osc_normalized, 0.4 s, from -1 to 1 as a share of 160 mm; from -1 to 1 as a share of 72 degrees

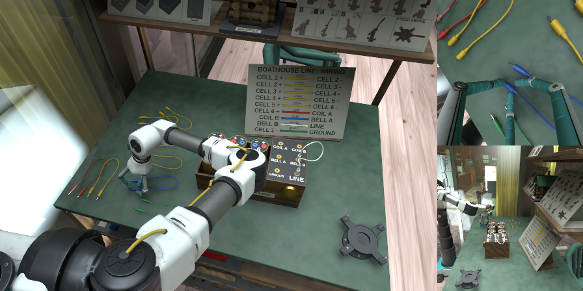R 430 64 14, -10 32 -94, 27 -90 -33, 21, tips 0 -17 199, 14 8 199, -14 8 199. Base. Camera -65 -389 992, 60 14 -78, 19 -98 -3

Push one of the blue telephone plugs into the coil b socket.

[0.000, 0.000, 0.000, 0.000, 0.000, 0.000, 0.74, 0.000, 0.000, 0.000, 0.000, 0.000, 0.000, 0.000, 0.000, 0.000, 0.000, 0.000, 0.000]
